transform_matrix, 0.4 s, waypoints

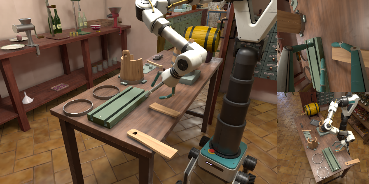R 407 -300 65, -14 -65 -74, 52 59 -62, 73, tips 0 -43 199, 37 21 199, -37 21 199. Base. Camera 1121 230 517, -67 -59 -45, -66 75 0
matrix: -0.840 0.523 -0.143 0.407 0.477 0.587 -0.654 -0.300 -0.258 -0.618 -0.743 0.065; gripper: 0.073; thumb: 0.000 -0.043 0.199; index: 0.037 0.021 0.199; middle: -0.037 0.021 0.199
base: 0.000 0.000 0.000

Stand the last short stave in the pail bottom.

matrix: -0.996 0.080 0.046 0.423 0.014 0.630 -0.776 -0.184 -0.091 -0.772 -0.629 0.055; middle: -0.038 0.021 0.199
